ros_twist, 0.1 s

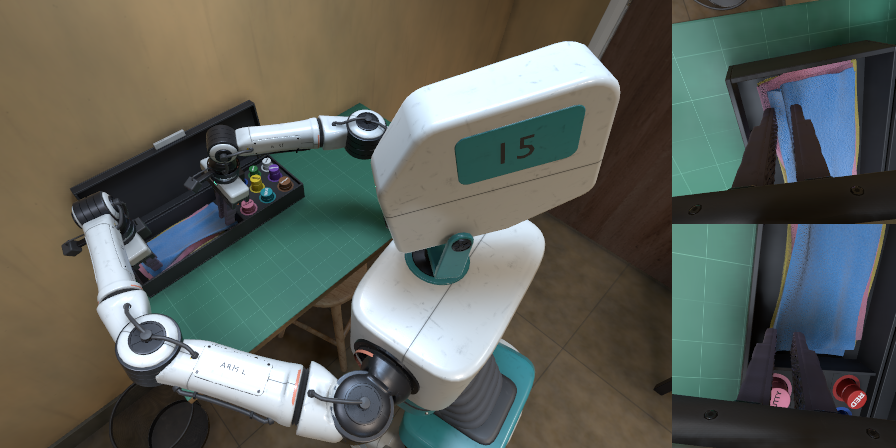R 608 34 845, 19 8 -98, 97 -18 17, 16. L 652 233 839, 15 -15 -98, 97 -18 18, 16. Base. Camera -23 369 1646, 38 -48 -79, -79 -61 -2

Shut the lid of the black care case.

right_twist: {linear: {x: -0.007, y: 0.005, z: 0.120}, angular: {x: 0.00, y: 0.00, z: 0.00}}
right_gripper: {position: 0.016}
left_twist: {linear: {x: -0.018, y: 0.005, z: 0.125}, angular: {x: 0.00, y: 0.00, z: 0.00}}
left_gripper: {position: 0.016}
cmd_vel: {linear: {x: 0.000, y: 0.000}, angular: {z: 0.00}}
